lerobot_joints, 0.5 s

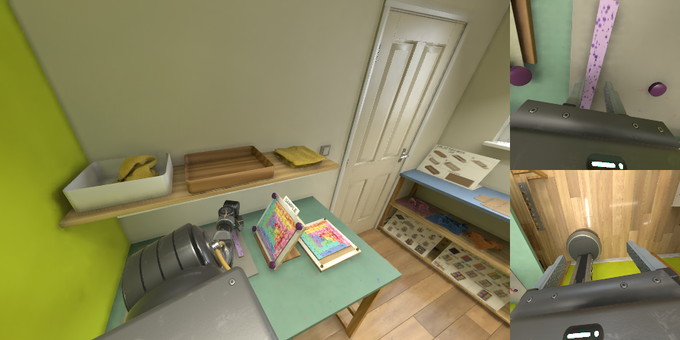R joints 120 41 -106 120 -82 21 166, 458 -279 454, 0 0 -100, 0 -100 0, 110. L joints 16 30 59 53 -13 -86 -148, 324 741 54, 1 0 -100, -99 14 -1, 35. Torso joints 924. Base. Head 61 28. Camera 94 80 848, 43 77 -47, 87 -49 0
{"right_j1.pos": 119.7, "right_j2.pos": 41.2, "right_j3.pos": -106.4, "right_j4.pos": 119.5, "right_j5.pos": -82.4, "right_j6.pos": 20.9, "right_j7.pos": 166.5, "right_grip.pos": 100, "left_j1.pos": 16.0, "left_j2.pos": 30.3, "left_j3.pos": 59.0, "left_j4.pos": 52.5, "left_j5.pos": -13.5, "left_j6.pos": -86.0, "left_j7.pos": -148.5, "left_grip.pos": 31, "t1.pos": 924.2, "forward.pos": 0.0, "left.pos": 0.0, "turn_left.pos": 0.0, "pan.pos": 60.9, "tilt.pos": 28.0}

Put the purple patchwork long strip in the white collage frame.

{"right_j1.pos": 119.7, "right_j2.pos": 41.3, "right_j3.pos": -106.4, "right_j4.pos": 119.5, "right_j5.pos": -82.4, "right_j6.pos": 20.9, "right_j7.pos": 166.5, "right_grip.pos": 100, "left_j1.pos": 17.1, "left_j2.pos": 31.9, "left_j3.pos": 56.3, "left_j4.pos": 44.6, "left_j5.pos": -12.4, "left_j6.pos": -79.7, "left_j7.pos": -147.9, "left_grip.pos": 31, "t1.pos": 924.2, "forward.pos": -0.2, "left.pos": 0.0, "turn_left.pos": 0.0, "pan.pos": 60.8, "tilt.pos": 28.1}
